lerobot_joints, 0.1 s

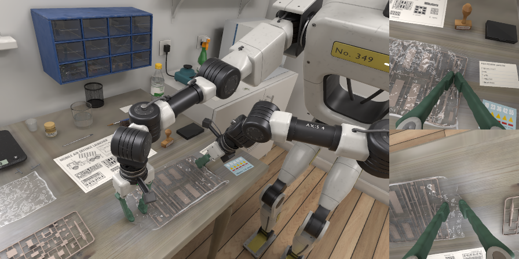R joints 96 3 -2 18 -32 -84 -57, 775 -282 16, -4 0 -100, 100 -5 -4, 25. L joints 98 -17 -89 60 -54 -13 -114, 486 -293 35, 0 -53 -85, -100 0 0, 1. Torso joints 393. Camera 1053 112 630, -65 -52 -55, -68 72 12
{"right_j1.pos": 95.9, "right_j2.pos": 3.0, "right_j3.pos": -2.5, "right_j4.pos": 17.9, "right_j5.pos": -31.9, "right_j6.pos": -83.5, "right_j7.pos": -57.3, "right_grip.pos": 20, "left_j1.pos": 98.1, "left_j2.pos": -17.1, "left_j3.pos": -88.8, "left_j4.pos": 60.2, "left_j5.pos": -53.8, "left_j6.pos": -12.5, "left_j7.pos": -114.0, "left_grip.pos": 1, "t1.pos": 392.7}

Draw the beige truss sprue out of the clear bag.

{"right_j1.pos": 93.9, "right_j2.pos": 3.4, "right_j3.pos": -1.8, "right_j4.pos": 21.0, "right_j5.pos": -35.8, "right_j6.pos": -84.8, "right_j7.pos": -53.8, "right_grip.pos": 26, "left_j1.pos": 98.0, "left_j2.pos": -17.0, "left_j3.pos": -88.8, "left_j4.pos": 60.2, "left_j5.pos": -53.8, "left_j6.pos": -12.5, "left_j7.pos": -113.9, "left_grip.pos": 0, "t1.pos": 392.5}
